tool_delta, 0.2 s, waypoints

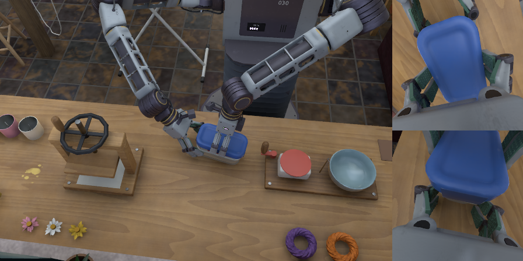R -20 1036 604, 63 74 -22, -33 1 -94, 78. L 54 987 583, -16 98 -8, 30 13 95, 97. Camera 1913, -3 84 54, 100 3 0

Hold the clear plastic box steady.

R501499501500500500490 L503500508500487502488
